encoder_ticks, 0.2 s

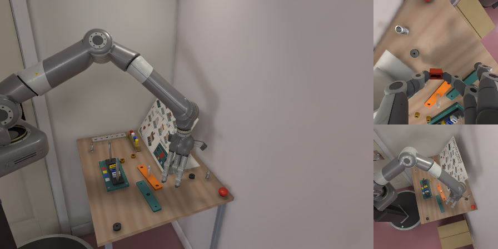R joints 18 57 -43 85 27 66 78, 509 -441 883, 2 2 -100, -98 -19 -2, 27, tips 0 -26 176, 30 98 175, 0 25 177, -30 98 175. Torso joints 789. Base. Camera -228 -884 1543, 77 45 -46, 54 -84 9
2250,2699,1564,3014,2360,2794,2931,27,0,-26,176,30,98,175,0,25,177,-30,98,175,789,0,0,2048

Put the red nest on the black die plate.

2239,2627,1606,3113,2342,2724,2772,12,0,-15,172,30,98,175,0,9,172,-30,98,175,789,0,0,2048
